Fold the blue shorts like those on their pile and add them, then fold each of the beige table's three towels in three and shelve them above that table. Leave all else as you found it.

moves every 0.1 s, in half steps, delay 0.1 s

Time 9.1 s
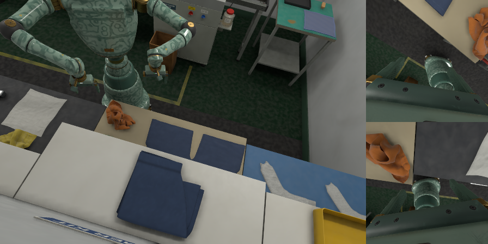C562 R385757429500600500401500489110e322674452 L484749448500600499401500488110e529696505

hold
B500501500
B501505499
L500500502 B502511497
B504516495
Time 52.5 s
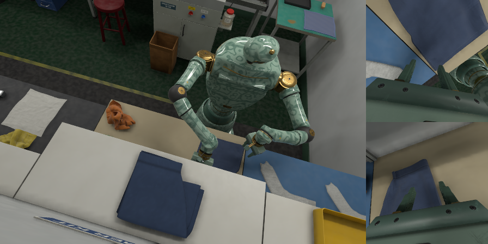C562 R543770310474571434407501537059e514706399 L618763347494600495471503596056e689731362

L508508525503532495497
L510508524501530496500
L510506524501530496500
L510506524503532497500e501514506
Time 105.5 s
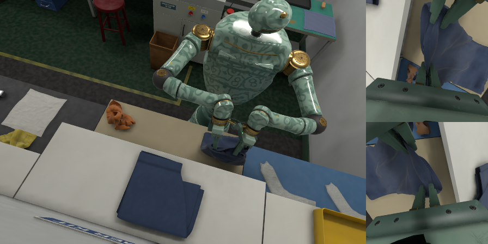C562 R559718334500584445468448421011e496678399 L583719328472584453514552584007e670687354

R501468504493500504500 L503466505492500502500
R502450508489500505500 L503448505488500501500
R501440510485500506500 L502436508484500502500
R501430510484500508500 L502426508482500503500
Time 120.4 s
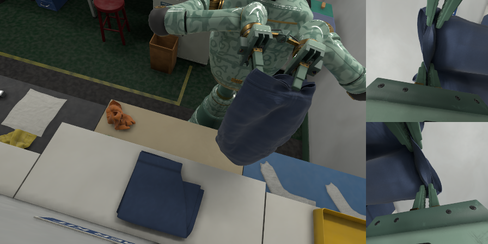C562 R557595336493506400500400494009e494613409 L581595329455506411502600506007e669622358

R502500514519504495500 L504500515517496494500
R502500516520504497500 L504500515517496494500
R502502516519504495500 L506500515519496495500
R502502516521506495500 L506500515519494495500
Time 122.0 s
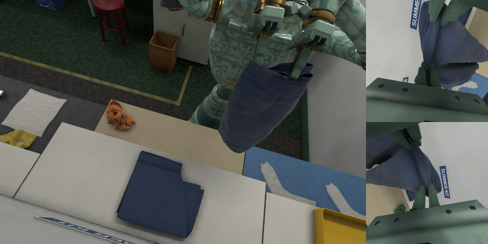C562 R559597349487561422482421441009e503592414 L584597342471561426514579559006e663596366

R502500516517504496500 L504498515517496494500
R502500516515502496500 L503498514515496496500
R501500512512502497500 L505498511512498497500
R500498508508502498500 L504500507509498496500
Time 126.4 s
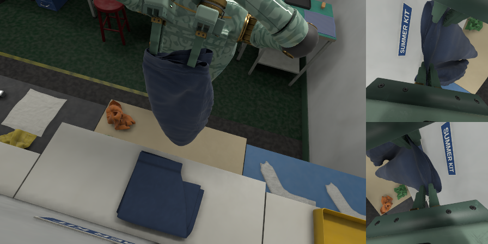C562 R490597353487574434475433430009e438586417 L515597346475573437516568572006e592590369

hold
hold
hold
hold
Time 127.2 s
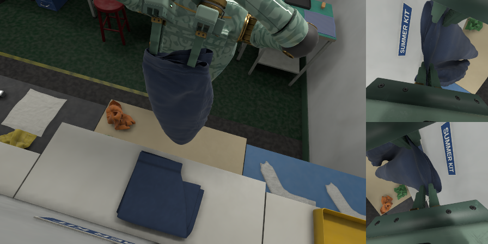C562 R490597353487574434475433430009e438586417 L515597346475573437516568572006e592590369

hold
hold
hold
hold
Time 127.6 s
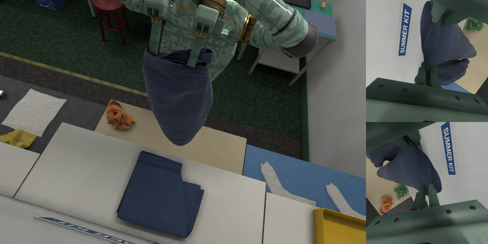C562 R490597353487574434475433430009e438586417 L515597346475573437516568572006e592590369

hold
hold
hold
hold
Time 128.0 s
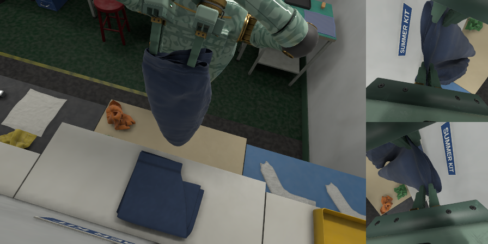C562 R490597353487574434475433430009e438586417 L515597346475573437516568572006e592590369

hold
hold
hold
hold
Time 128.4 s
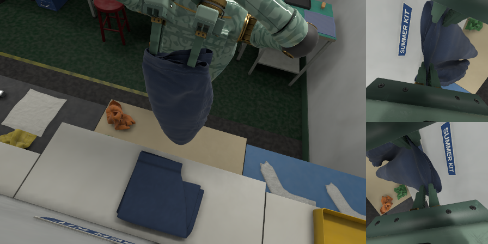C562 R490597353487574434475433430009e438586417 L515597346475573437516568572006e592590369

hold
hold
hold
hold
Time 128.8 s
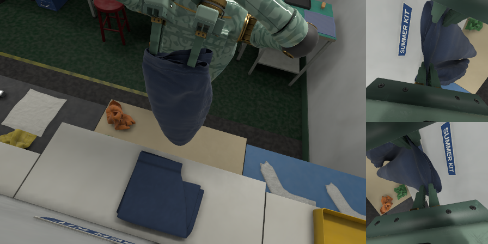C562 R490597353487574434475433430009e438586417 L515597346475573437516568572006e592590369

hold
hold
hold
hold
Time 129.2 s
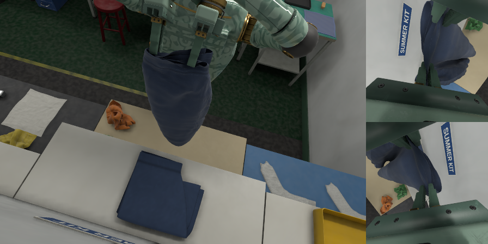C562 R490597353487574434475433430009e438586417 L515597346475573437516568572006e592590369

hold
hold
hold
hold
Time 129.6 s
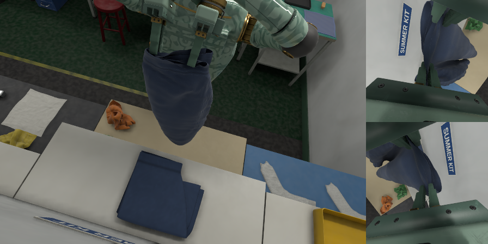C562 R490597353487574434475433430009e438586417 L515597346475573437516568572006e592590369

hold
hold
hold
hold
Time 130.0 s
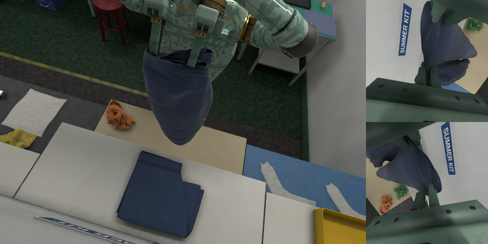C562 R490597353487574434475433430009e438586417 L515597346475573437516568572006e592590369

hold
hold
B502500501
B508500502
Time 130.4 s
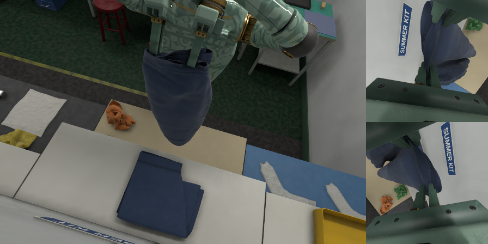C562 R490597353487574434475433430009e438586417 L515597346475573437516568572006e592590369

B514501503
B517501504
L500502492 B515500504
B510500503
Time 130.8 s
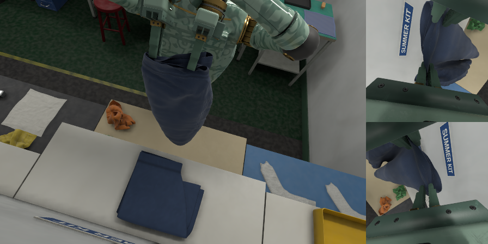C562 R490597349487574434475433430009e437586412 L515597341476573436516568572006e591590365

hold
hold
hold
hold
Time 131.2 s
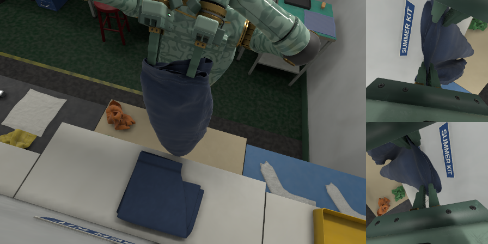C562 R490597346488574434475433430009e437586409 L514597338476573436515568572006e591590363

hold
L499500496500500500500
hold
hold
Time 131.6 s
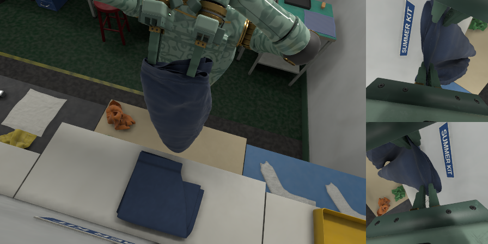C562 R490598345488574434475433430009e437586409 L514598338476573436515568572006e591590363

hold
hold
hold
hold
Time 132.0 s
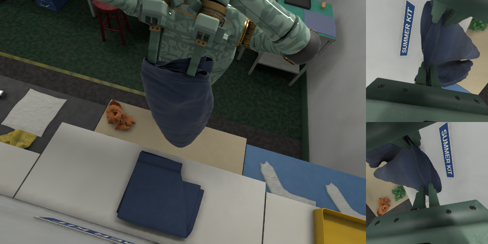C562 R490597346488574434475433430009e437586409 L515597339476573436515568572006e591590363

hold
hold
R501504504498500500500 L501504504498500500500
R500512502 L500510502
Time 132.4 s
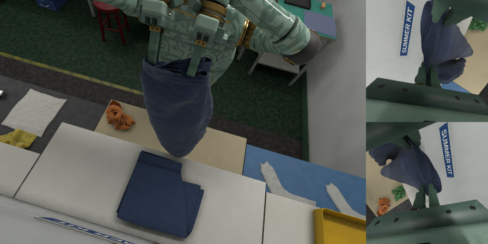C562 R490597346488574434475433430009e437586409 L515597339476573436515568572006e591590363

R500520500496498501500 L499516502496502501500
R500526502494498501500 L499520504494502501500
R501530504494498500500 L499524504494502501500
R501532504494496500500 L499526504495502503500
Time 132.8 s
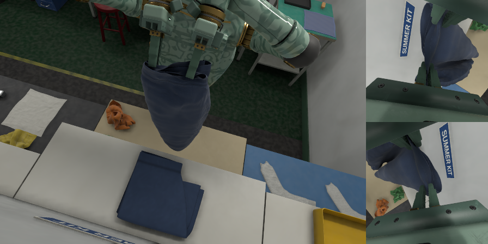C562 R490601346488572432477431432009e435589408 L514601339475571434515570570006e592592361

R499532504494496501500 L499526504495504503500
R501532504494498501500 L499528504494504501500
R500532502494498501500 L499526504494502501500
R500532502494498501500 L499526504497502503500
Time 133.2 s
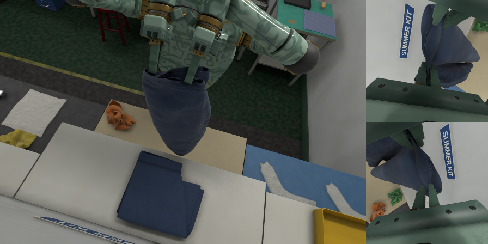C562 R490609346489568428479427435009e430594407 L514608339472567431516574566006e594597358

R501530504494498500500 L499524504497502503500
R501526504496498499500 L499520504496502501500
R500520502496498501500 L499514502496502501500
R499512502 L500510502
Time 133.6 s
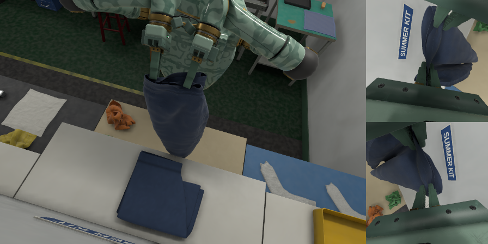C562 R490615347490565425480425437009e428597407 L514612340470565430515576564006e595600357

R500506502 L500504502498500500500
hold
hold
hold
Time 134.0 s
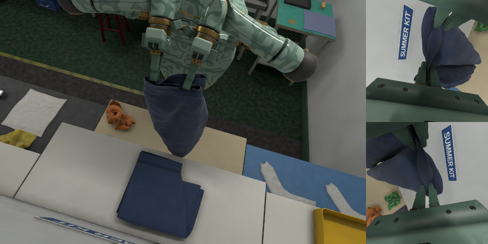C562 R490617347490564424480424438009e428598406 L513614340469564430515576563006e596601357

hold
hold
R501498504
hold
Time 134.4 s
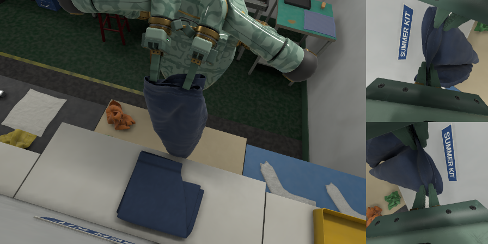C562 R490617347490565424480424438009e428598406 L513614340469564430515576563006e595601357

hold
hold
hold
hold
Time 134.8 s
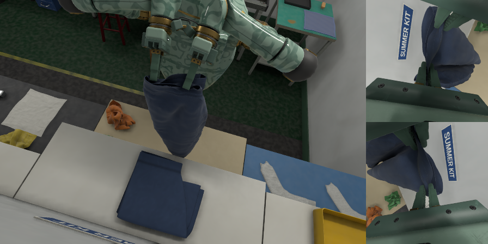C562 R490617347490565424480424438009e428598407 L513614340469564430515576563006e595601357

hold
hold
hold
hold
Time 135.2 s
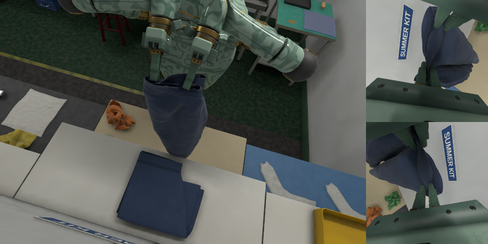C562 R490617347490565424480424438009e428598407 L513614340469564430515576563006e595601357

hold
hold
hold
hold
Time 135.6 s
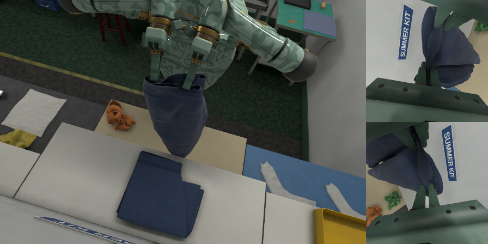C562 R490617347490565424480424438009e428598407 L513614340469564430515576563006e595601357

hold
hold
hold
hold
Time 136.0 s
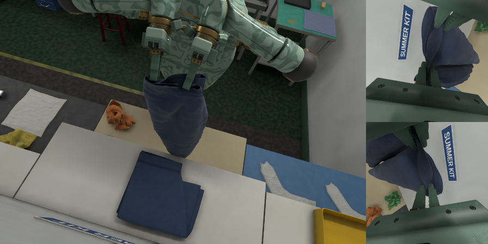C562 R490617347490565424480424438009e428598407 L513614340469564430515576563006e595601357

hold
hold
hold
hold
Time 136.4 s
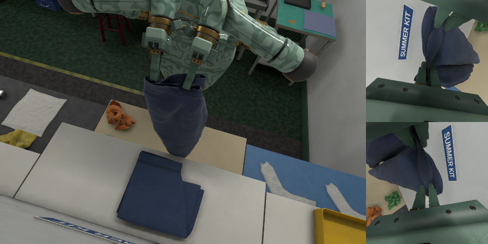C562 R490617347490565424480424438009e428598407 L513614340469564430515576563006e595601357

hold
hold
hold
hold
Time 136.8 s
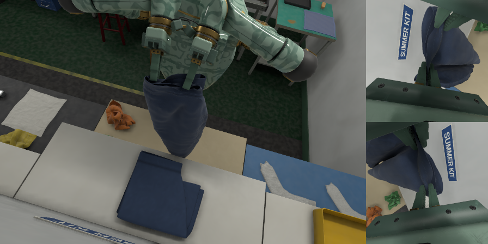C562 R490617347490565424480424438009e428598407 L513614340469564430515576563006e595601357

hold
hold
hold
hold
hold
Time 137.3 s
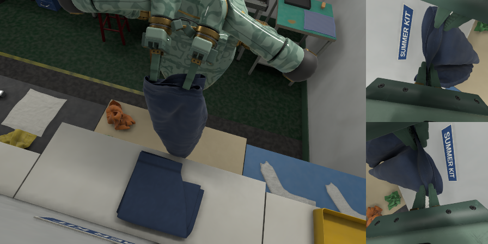C562 R490617347490565424480424438009e428598407 L513614340469564430515576563006e595601357

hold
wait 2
R500510502498500500500 L500510502e500514494
R500522502 L502522501
R500534500498498500500 L502532501498502500500
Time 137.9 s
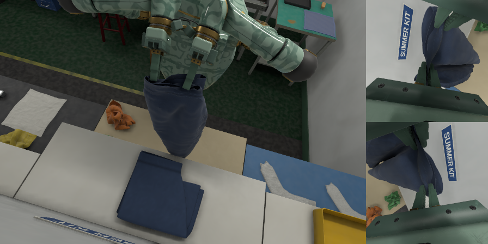C562 R490618347490564424480424438009e428598406 L513615340469564430515576563006e595602356

R502542500e493530487 L502540501
R502550500 L500546502
R502550500498500500500 L500548502498500500500
R500548500 L502548501496502501500
